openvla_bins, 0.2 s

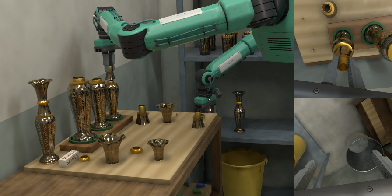R 279 107 2208, 6 97 24, -67 21 -71, 110. L -150 -119 1870, 5 97 24, -60 22 -77, 19. Base. Camera 1394, -6 -97 -24

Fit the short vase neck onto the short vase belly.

128 128 128 128 128 128 255 128 132 129 128 128 128 1 128 128 128
